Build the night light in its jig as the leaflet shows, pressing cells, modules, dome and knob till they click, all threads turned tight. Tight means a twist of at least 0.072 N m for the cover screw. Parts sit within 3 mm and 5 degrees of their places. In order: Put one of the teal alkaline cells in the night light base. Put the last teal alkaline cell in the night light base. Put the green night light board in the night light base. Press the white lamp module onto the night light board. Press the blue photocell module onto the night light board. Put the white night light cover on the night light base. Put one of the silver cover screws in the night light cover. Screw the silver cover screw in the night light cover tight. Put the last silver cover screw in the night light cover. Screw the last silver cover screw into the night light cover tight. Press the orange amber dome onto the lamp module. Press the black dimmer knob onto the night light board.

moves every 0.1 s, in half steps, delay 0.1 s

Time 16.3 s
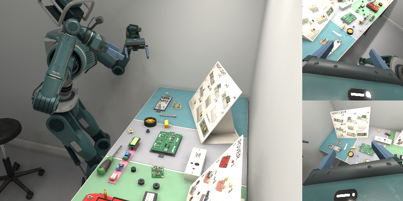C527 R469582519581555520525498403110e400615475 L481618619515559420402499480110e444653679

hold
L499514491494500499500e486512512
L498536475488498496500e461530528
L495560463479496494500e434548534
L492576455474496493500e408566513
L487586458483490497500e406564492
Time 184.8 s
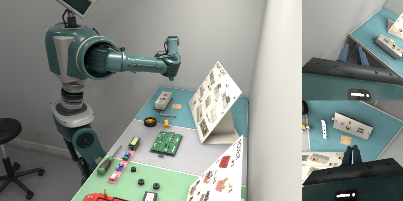C527 R528648607499600499472501596008e520600533 L473653658579558520524500403027e358643647

R483566570502462501500
R489572545500462500500
R496566522501464498500
R500554506502470499500
R502538501502482501500
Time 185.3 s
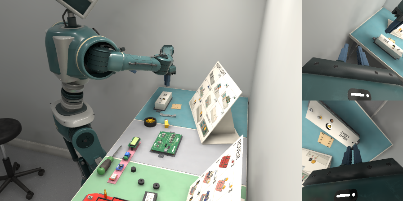C527 R523665623500600499441501580008e511604549 L473653658579558520524500403027e358643647

R501526498500492500500
R500514500
R500506500
hold
hold
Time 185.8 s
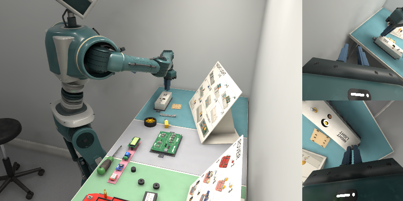C527 R524671623500600500434500575008e510607550 L473653658579558520524500403027e358643647

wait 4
R501504498
R499508498
R499508498
R501504498
R502504499
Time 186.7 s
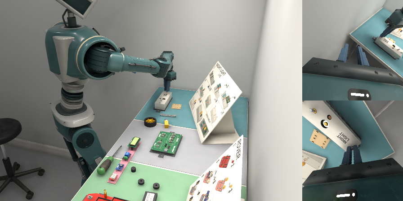C527 R523672623500600500434500575008e510607549 L473653658579558520524500403027e358643647

R502506501
hold
R499504502
R500504500
R500506500
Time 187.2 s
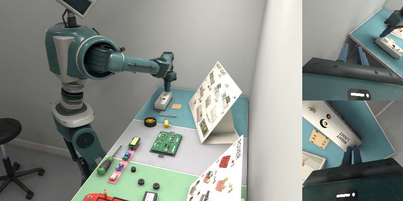C527 R524673623500600500434500575008e510608550 L473653658579558520524500403027e358643647

R500508500
R500510500
R500510500
R500514500
R500500500
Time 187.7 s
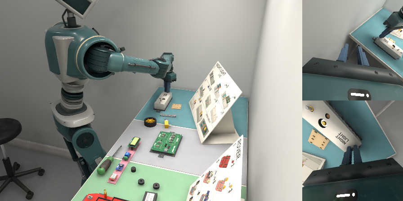C527 R523675623500600500434500575008e509608550 L473652657579558520524500403027e358643647

hold
hold
hold
hold
hold
R501500498499546502500
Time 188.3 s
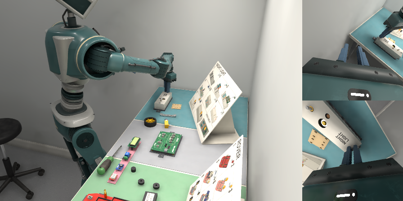C527 R524674623500600500434500575008e509608550 L473653657579558520524500403027e358643647

R501502498499592502500
R500502500500610500500
R500502500500612500500
R500502500499612502500
R500502500499612502500
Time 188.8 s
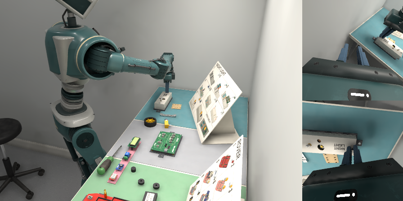C527 R524675622500600500511500599008e509609550 L473653657579558520524500403027e358643647

R500502500500612500500
R502502501500612500500e494516498
R502502501500612500500
R502502501500614500500
R502502501500612500500
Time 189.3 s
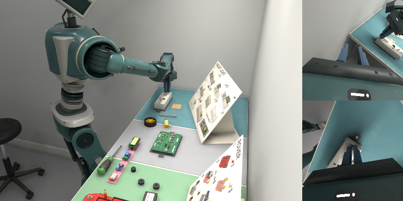C527 R523675622499600500591500541008e508612549 L473653657579558520524500403027e358643647

R502502501499612502500
R502502501499612502500
R502502501498612499500
R502502501498612499500e489516503
R502502501500612500500
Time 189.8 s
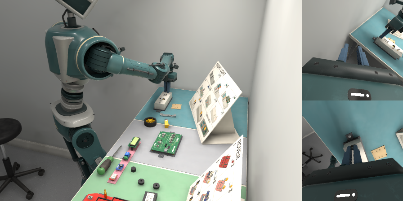C527 R523675622499600500582500443008e507614550 L473653657579558520524500403027e358643647

R502502501500612500500
R502502501500612500500
R502502501500612500500
R502502501500612500500
R502502501499612502500
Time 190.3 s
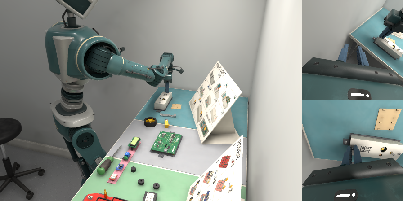C527 R523675623499600500494500400008e504618550 L473653657579558520524500403027e358643647

R502502499499612502500
R502502499500612500500e486516504
R502502499498612499500
R502502499500612500500
R502502499500606500500
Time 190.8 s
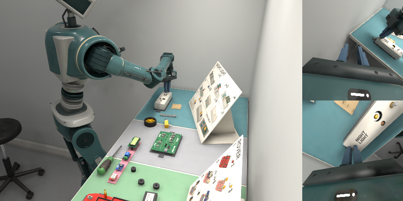C527 R523675623499600500411499454008e501621551 L473653658579558520524500403027e358642647

R502502499500568500500
hold
hold
hold
R502502499500500500510
R502504499500500500508
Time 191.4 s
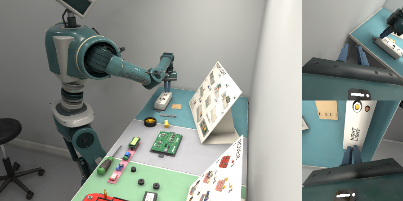C527 R523675623499600500400499492008e500623551 L473653658579558520524500403027e358642647

R502506501
R499504502
R500500500
hold
hold
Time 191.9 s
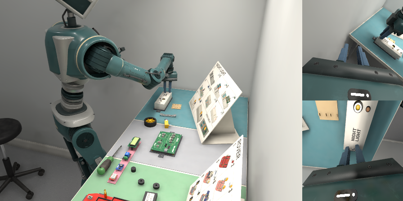C527 R524675622500600500400500493018e500623551 L473653657579558520524500403027e358642647

R498500501
hold
hold
R499500502500454500500
R499500502500408500500
R500500500500390500500
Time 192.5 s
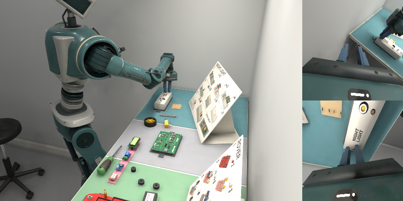C527 R524675623499600500405499470016e500622551 L473653657579558520524500403027e358642647

R500500500500390500500
R500500500501390498500
R500500500501390498500
R500500500500388500500
R500500500500388500500
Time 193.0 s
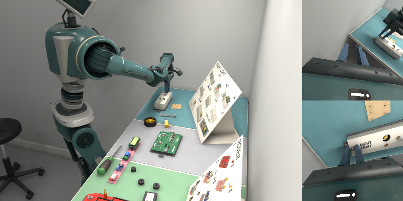C527 R523675623500600500475500403016e503619550 L473653657579558520524500403027e358642647

R500500500500390500500
R500500500502390501500e505494497
R500500500502390501500
R500500500500388500500
R500500500501390498500
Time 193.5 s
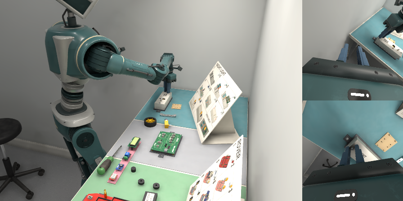C527 R523675622499600500569501428016e505616550 L473653657579558520524500403027e358642647

R500500500502390499500
R500500500500390500500
R502500501500388500500
R499500502500388500500
R501500498500390500500
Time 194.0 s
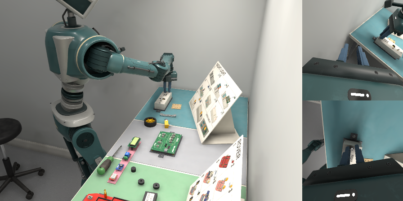C527 R524675623499600500598501521016e507612550 L473653658579558520524500403027e358642647

R500498500502390501500e503498497
R500500500502388501500
R498502499500388500500
R500498500501390498500
R500500500501390498500
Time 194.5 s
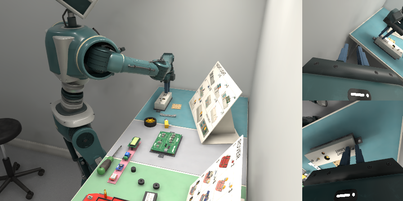C527 R523675622499600500534501594016e508611550 L473653657579558520524500403027e358643647

R500500500500388500500
R500500500500390500500
R500500500502390501500
R500500500500390500500
R500498500500396500500
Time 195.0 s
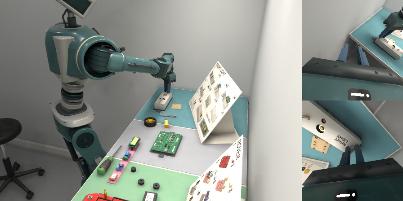C527 R524675622499600500438499578016e510608549 L473653658579558520524500403027e358643647

R499498502500434500500
R500500500500476500500
hold
R500500500500500500500
hold
R500500500500508500484
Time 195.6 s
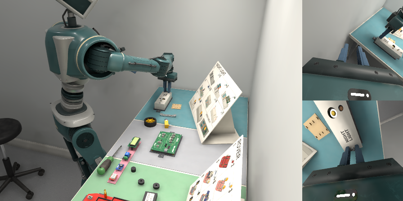C527 R524675623499600500412500548016e510607550 L473653657579558520524500403027e358643647

R500500500500546500500
R500502500500586500500
R501502498500606500500e497514497
R501502498500610500500
R500502500499610502500
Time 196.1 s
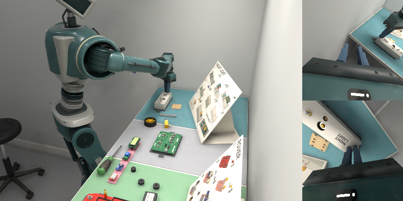C527 R523675623500600500448500585008e509608550 L473653658579558520524500403027e358642647

R500502500499610502500
R500502500499610502500
R500502500500612500500
R502502501498612499500
R502502501499612502500
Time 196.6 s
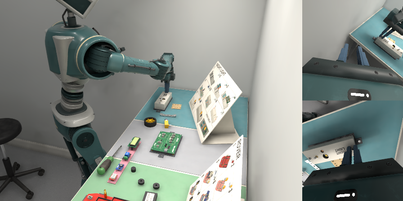C527 R523675623499600500545500589008e509610549 L473653657579558520524500403027e358642647

R502502501500610500500e494516498
R502502501500612500500
R502502501500612500500
R502502501500610500500
R502502501499610502500
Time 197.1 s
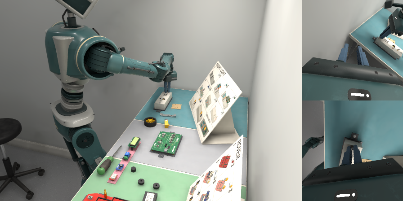C527 R523675623499600500600501508008e507613549 L473653657579558520524500403027e358643647

R502502501499610502500
R502502501500612500500
R502502501498612499500
R502502501500612500500e489516503
R502502501500610500500
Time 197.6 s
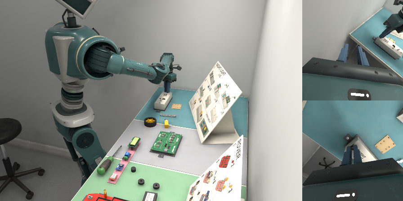C527 R523675623499600500559500419008e506615550 L473653657579558520524500403027e358643647

R502502501500610500500
R502502501500610500500
R502502501499610502500
R502502501499612502500
R502502501500612500500
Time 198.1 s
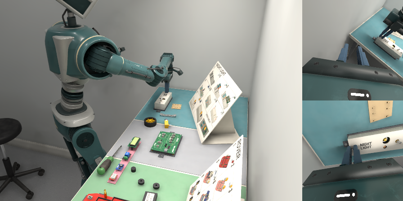C527 R523675623499600500463500407008e503619550 L473653657579558520524500403027e358642647

R502502501500610500500e486516504
R502502501499610502500
R502502501499604502500
R502502501500566500500
R502502501500526500500
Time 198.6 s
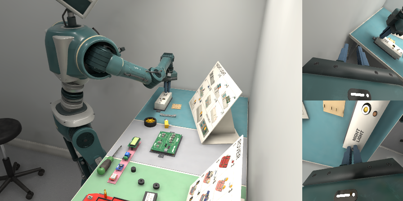C527 R523675623499600500402499481008e500622551 L473653657579558520524500403027e358642647

hold
hold
R500500500500500500500
hold
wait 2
R502502501500452500510
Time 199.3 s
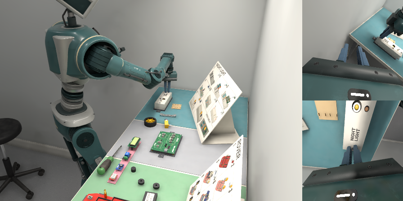C527 R523675623499600500400499493008e500622551 L473653657579558520524500403027e358642647

R502502501501408498508
R502502499501390498500
R500500500500388500500
R500500500500388500500
R500500500500390500500
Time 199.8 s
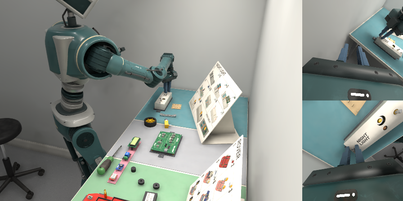C527 R524675622499600500431499428016e503619551 L473653657579558520524500403027e358642647

R499500502501390498500
R500500500501390498500
R500500500502388501500
R500500500500388500500e505494497
R500500500500388500500
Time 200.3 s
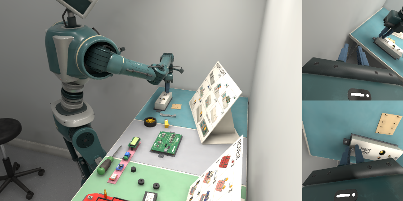C527 R524675623500600500525500403016e505616550 L473653658579558520524500403027e358642647

R500500500500388500500
R500500500502390501500
R500502500502390501500
R500500500501390498500
R502500501501390498500
